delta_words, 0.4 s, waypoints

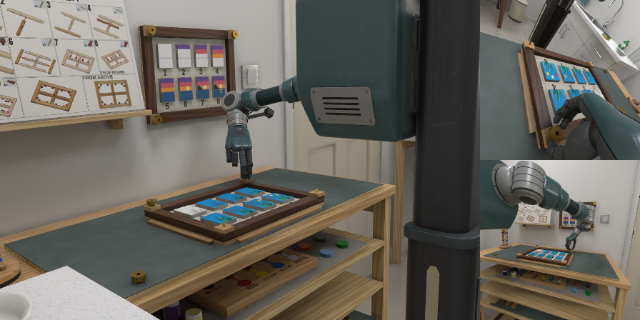R 4 291 1291, -1 100 -1, 6 -1 -100, 29, tips 15 25 124, 24 69 125, 6 68 125, -10 40 66, -21 39 60. Base. Camera 357, -1 19 98, 100 4 0

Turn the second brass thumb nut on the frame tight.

R right 1 away 2 tipaway 1 ccw 5 tipright 1 close 1t500500500m500499500r500500500l500501500 B500500500
